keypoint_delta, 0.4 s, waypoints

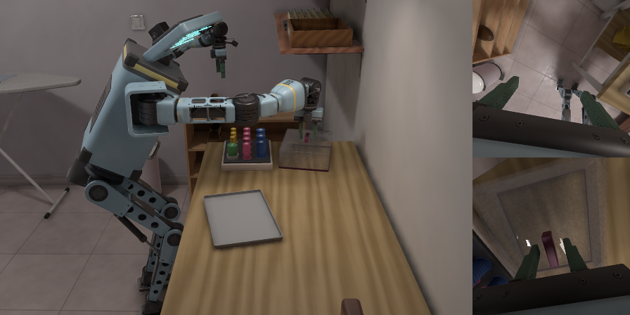R 268 733 1753, 0 100 1, 97 1 -24, 42. L -96 584 2244, 1 100 0, 22 0 -98, 110. Base. Camera 828, -1 42 91, 100 3 0

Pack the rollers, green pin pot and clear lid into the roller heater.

R500500500541500490459499510 B500500500
